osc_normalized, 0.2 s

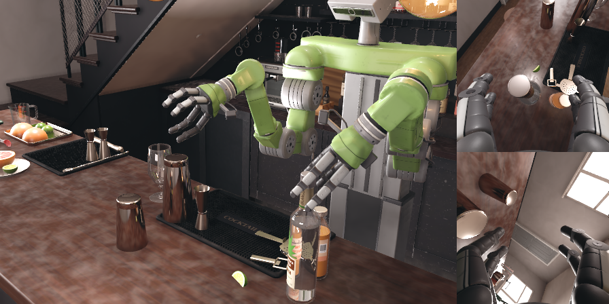R 654 -203 300, 89 -25 -39, 46 37 81, 92, tips 18 -54 147, 18 54 146, -18 54 146, -18 -54 146. L 672 218 252, 32 -54 -78, -91 -40 -10, 126, tips 18 74 147, 18 -74 147, -18 -74 147, -18 74 147. Camera 1421 676 639, -70 -63 -34, -67 74 0

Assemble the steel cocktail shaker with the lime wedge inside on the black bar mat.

[-0.128, -0.081, -0.022, -0.326, -0.092, 0.064, -0.46, 0.000, 0.000, 0.000, 0.000, 0.000, 0.000, 0.000, 0.000, 0.000, 0.000, 0.000, 0.000, 0.000, 0.000, 0.000, 0.000, 0.000, 0.000, -1.00, 0.000, 0.000, 0.000, 0.000, 0.000, 0.000, 0.000, 0.000, 0.000, 0.000, 0.000, 0.000]
